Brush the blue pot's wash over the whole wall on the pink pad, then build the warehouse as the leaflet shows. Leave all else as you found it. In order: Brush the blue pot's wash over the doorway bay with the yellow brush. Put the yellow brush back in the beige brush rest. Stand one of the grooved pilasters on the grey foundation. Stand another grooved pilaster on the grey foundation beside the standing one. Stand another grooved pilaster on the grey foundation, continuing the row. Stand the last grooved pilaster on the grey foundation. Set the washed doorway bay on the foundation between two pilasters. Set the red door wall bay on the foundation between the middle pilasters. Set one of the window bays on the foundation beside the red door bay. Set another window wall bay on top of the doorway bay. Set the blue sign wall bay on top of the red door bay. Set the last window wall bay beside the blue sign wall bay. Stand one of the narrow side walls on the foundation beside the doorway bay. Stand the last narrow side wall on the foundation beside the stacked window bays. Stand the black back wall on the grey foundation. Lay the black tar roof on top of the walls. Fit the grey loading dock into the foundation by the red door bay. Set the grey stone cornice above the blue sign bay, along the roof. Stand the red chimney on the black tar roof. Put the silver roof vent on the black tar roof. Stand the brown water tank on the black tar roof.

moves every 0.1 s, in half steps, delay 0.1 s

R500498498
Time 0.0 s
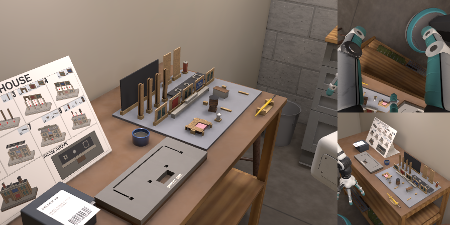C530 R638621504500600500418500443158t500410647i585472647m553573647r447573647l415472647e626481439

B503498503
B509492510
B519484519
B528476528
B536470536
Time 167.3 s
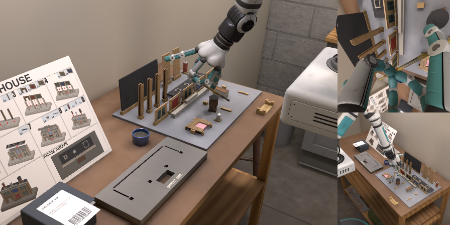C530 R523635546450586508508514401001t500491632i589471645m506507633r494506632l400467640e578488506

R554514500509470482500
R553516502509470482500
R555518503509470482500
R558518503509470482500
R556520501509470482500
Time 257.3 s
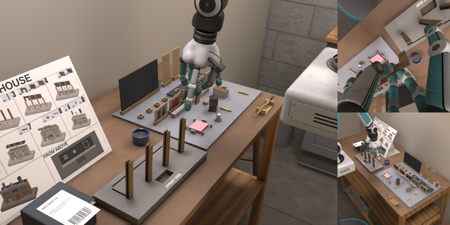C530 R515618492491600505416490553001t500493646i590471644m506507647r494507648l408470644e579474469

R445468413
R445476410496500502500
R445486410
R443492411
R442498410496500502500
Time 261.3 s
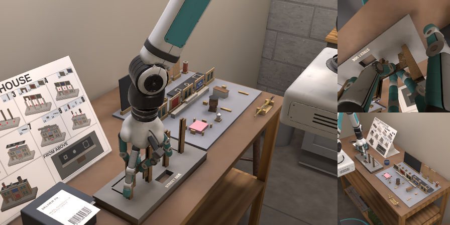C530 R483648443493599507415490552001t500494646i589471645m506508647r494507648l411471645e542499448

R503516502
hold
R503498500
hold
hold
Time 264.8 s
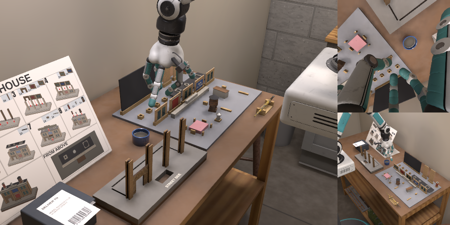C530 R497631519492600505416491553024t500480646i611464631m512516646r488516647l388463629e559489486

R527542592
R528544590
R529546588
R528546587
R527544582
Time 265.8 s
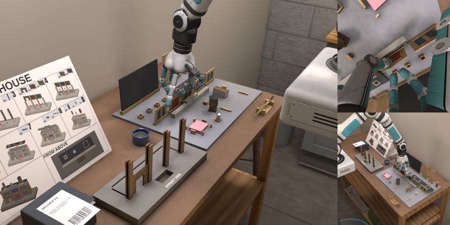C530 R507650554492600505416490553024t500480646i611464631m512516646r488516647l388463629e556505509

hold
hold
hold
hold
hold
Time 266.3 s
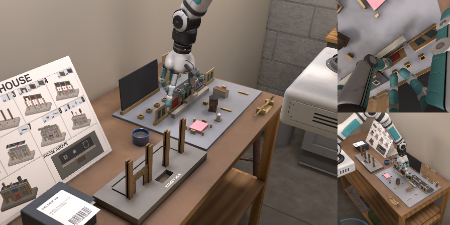C530 R507649554492600505416490553024t500480646i611464631m512516646r488516647l388463629e556505509

hold
R501508498t500503500i501499498m498498500r502497500
R501516498498498499500t500505500m497497500r503496500
R501520498r503496500
R501518498498500499500t500505500m497496500r503496500
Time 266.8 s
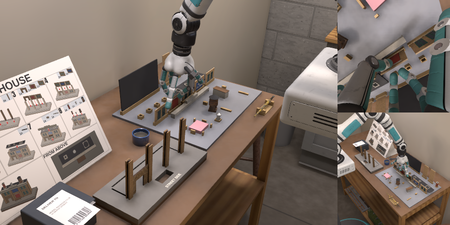C530 R507653554493600505415491552017t500484647i609464633m510514646r490513647l388463629e555507510

R501510498t500505500m498496500r503496500
Rt500505500i504499496m498496500r503495500
Rt500505500m497496500r503495500
Rt500505500m497496500r504495499
Rt500505500m497496500r505494502
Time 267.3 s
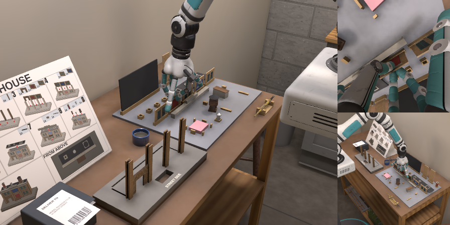C530 R507654553493600504415492552005t500491647i609464633m507509647r493508648l388463629e555508510

Rt500500499m496495501r503497501
Rt500503498m496496499r504495496
R503498500t500508495i502500498m495494494r507492491l501500502
R502486501t500514492i499501501m492491491r509489488l504501503
R502474501t500515491i496501503m492491491r510489489l506502505
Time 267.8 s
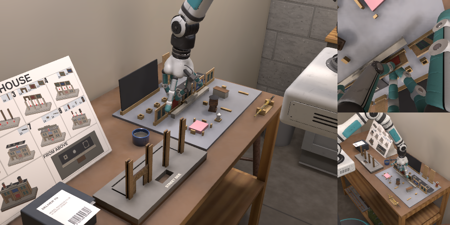C530 R507653554493600504415492552001t500493646i607465634m506507647r494507649l389464630e555508510

R503470500t500513492i496501504r509488490l506502505
R501474498t500512493i496501503l506502505
R501484498m492489492l506502505
Ri497501502l506502504
Ri497501502l506502504
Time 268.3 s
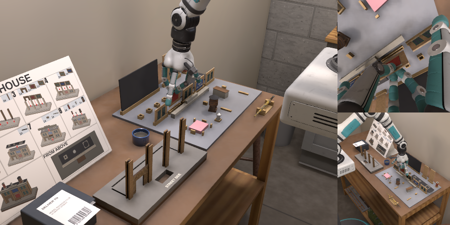C530 R507648553493600504415492552001t500494646i601467639m506508647r494507648l398467637e556504508

Ri497501502l506502504
R504494498i497501502l506502504
R513478489l507502504
R522460477i498501501m491489492l507502504
R527442453499500502500
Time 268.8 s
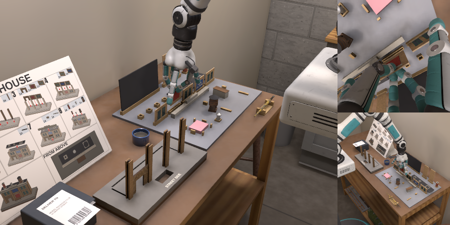C530 R509644551493600504415492552001t500494646i597468642m506508647r494507648l407469643e559500506

R524432431i499501501l504502502
R513436415497500500500i497501501
R501446407497502500500
R492454402497502500500i499500500
R487460399496500502500i497501501r509488491
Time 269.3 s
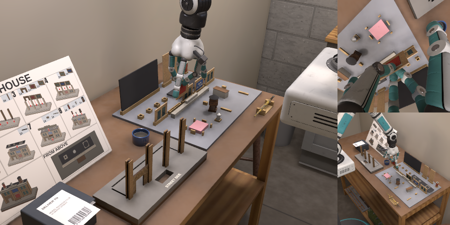C530 R511628528492600503416491553001t500494646i594470643m506508647r494507648l411471645e567485489

R484466397496500502500i496501502
R481468397496502502500
R478470397
R476470398496500502500
R477474396496500502500
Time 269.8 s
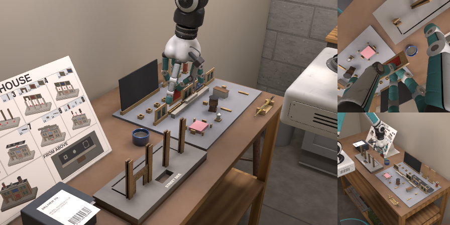C530 R505620500490600501416491554001t500494646i590471645m506508647r494507648l411471645e571478475

R477476396496502502500
R477480396
R477484396496500502500
R476496401495500504500
R479510407
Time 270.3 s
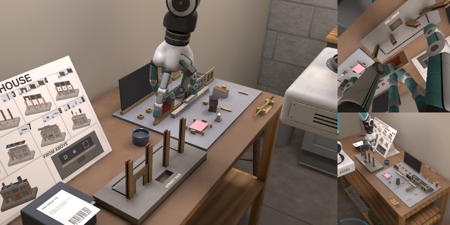C530 R498616471488599499417491555001t500494646i590471645m506508647r494507648l411471645e572477464

R483522428
R491526454
R497518480
R501506496i499500500m490489491r509489492
hold
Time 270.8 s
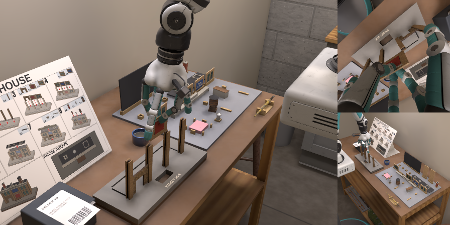C530 R494621460488599498417491555001t500494646i589471645m506508647r494507648l411471645e566479460

R504496501499500502500
hold
hold
hold
hold
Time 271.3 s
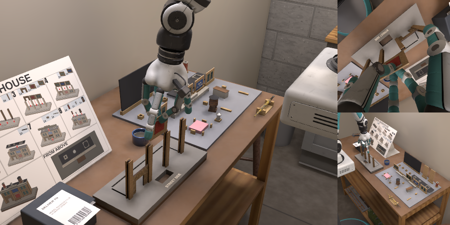C530 R495621460488599498417491555001t500494646i589471645m506508647r494508648l411471645e567479460

hold
R503498502
hold
hold
hold
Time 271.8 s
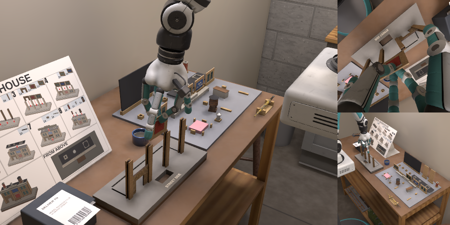C530 R495621460488599498417491555001t500494646i589471645m506508647r494508648l411471645e567479460

hold
hold
R502500501
R502502501
R503504502
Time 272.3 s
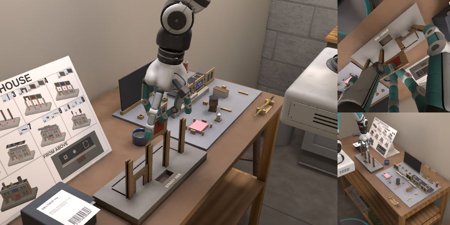C530 R495621460488599498417491555001t500494646i589471645m506508647r494508648l411471645e566479460

R504506501
R504506501
R503502502502500501500
R504502501504500498500
R502504497509500494500
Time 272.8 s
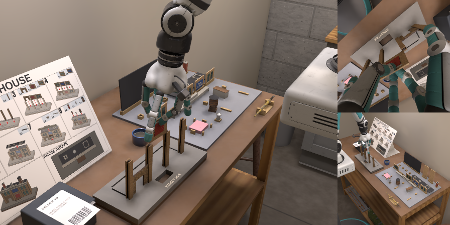C530 R495623460488599499417491555001t500494646i589471645m506508647r494508648l411471645e565480460

R499506494510500493500
R499506494508500496500t499511493m489488490r510490492
R500506497
R503508500
R503506502
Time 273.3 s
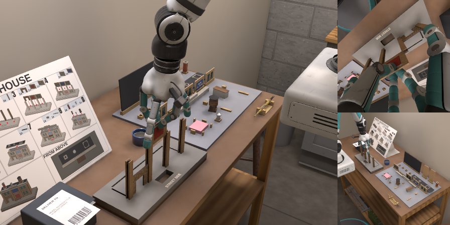C530 R494625459492600505417490555001t500494646i589471645m506508647r494508648l411471645e562482458

hold
hold
hold
R504518501
R504540501
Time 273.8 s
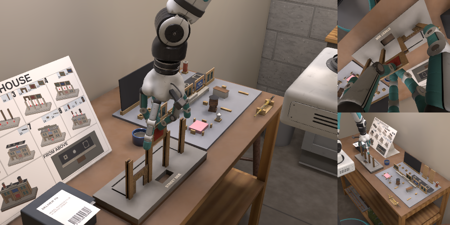C530 R494627459491600505417490555001t500494646i589471645m506508647r494508648l411471645e560483458

R503558500
R503566500
R503568500t499511493r509490492
R502562501t499511493
R503550502t499511493
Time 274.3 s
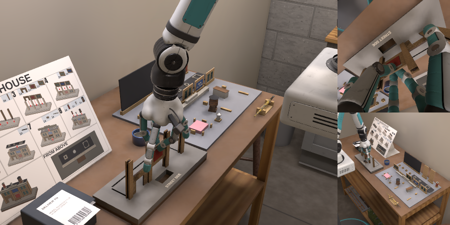C530 R494645459492600505417490555001t500494646i589471645m506508647r494508648l411471645e548492458

R504536501t499511493
R503516500t499511493
Rt499511493
Rt499511493
R504498501t499511493
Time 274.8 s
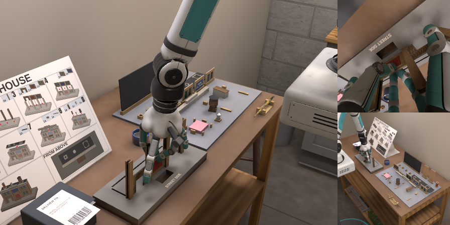C530 R494650459491600505417490555001t500494646i589471645m506508647r494508648l411471645e544496458

Rt499508495m491491492r507492494
R502500501t500503498m497497497r502497498
R502502501t500499500m500501500r500501500
hold
Rt500499500m501500500r500501500
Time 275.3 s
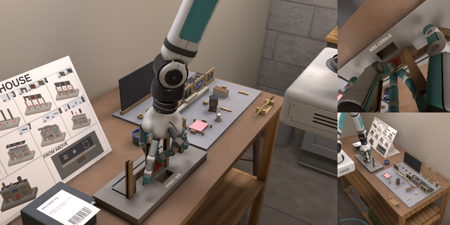C530 R494650459491600505417490555004t500492646i589471645m506510647r493509649l411471645e544496458

Rm501500500
Rt500497499m502502499r499502499
R503492500t500492500i508497496m503504500r497505499l492497496
R502480501t500489500i513496492m505507499r495507498l485495491
R499458504i513496492m504506500r496506499l482494489
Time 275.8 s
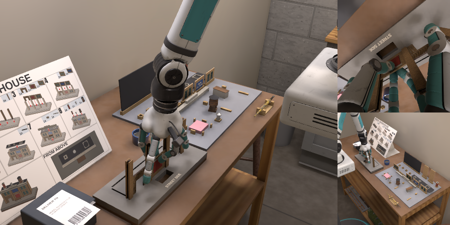C530 R494649459491600505417490555015t500485646i595469642m510513647r491513648l405469642e545495458

R497438508i513496491m502503500l486495490
R493416512i509497494r499501500l490497492
R493402520i507498495l495498495
R495400534i506498496l496499496
R499412549t500500501i505499496l497499498
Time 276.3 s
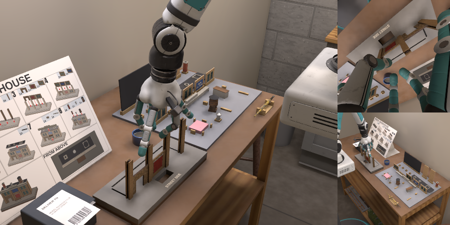C530 R492626464491599505417490555023t500480646i609464632m512516647r488516647l392465633e560483460

R504446572i504499497
R507482592501498498500l496499496
R507512599
R507530599
R508540598
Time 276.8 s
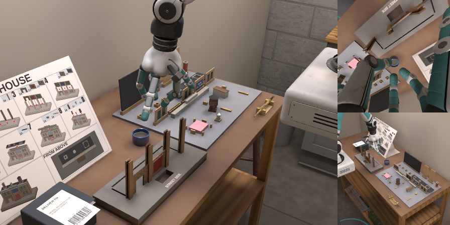C530 R493623488492600504416491554023t500480647i613463629m512516647r488516647l388464630e562482470

R508544598502498501500
R508548598
R506548596
R507548595
R507550592
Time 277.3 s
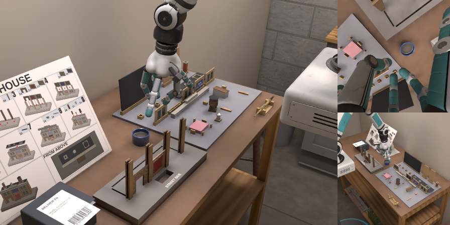C530 R494636514492600504416491553023t500480647i613463629m512516647r488516647l388464629e554492485

R507552589
R506552584
R506542566
R506528546
R505512524
